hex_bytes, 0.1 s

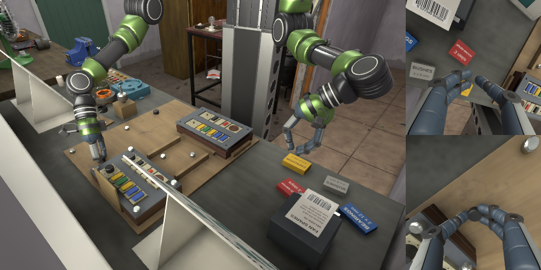R -350 528 616, 0 100 0, -31 0 95, 15, tips 0 -16 145, 12 16 146, -12 16 147. L 241 429 527, -23 97 -6, -90 -19 39, 5, tips 0 11 145, 12 -10 147, -12 -10 147. Base. Camera 558, -2 59 81, 100 3 0

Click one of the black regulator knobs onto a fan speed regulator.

7D5805711800800800FEC800800800800800800800800800800800800800800800F6F800800800800800800800800800800800800
